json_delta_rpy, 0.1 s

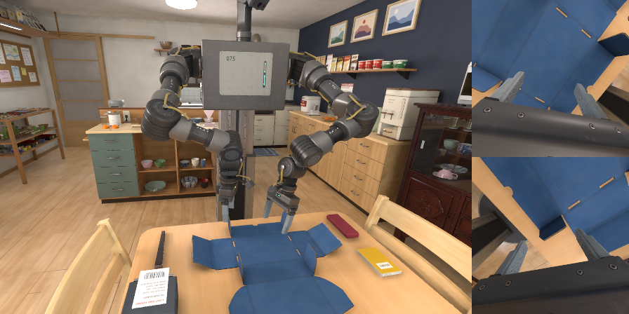R 341 -89 804, 0 1 -100, 94 -33 -1, 90. L 433 68 806, 5 -23 -97, -91 -40 4, 92. Base. Camera 1139 -186 1290, -94 14 -31, 14 99 2

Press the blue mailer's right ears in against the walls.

{"right": {"position": {"x": -0.2, "y": 0.5, "z": -3.1}, "rotation": {"roll": 0.0, "pitch": 0.0, "yaw": 3.9}}, "left": {"position": {"x": 3.4, "y": -10.5, "z": -5.9}, "rotation": {"roll": -0.9, "pitch": -0.9, "yaw": -3.6}}}
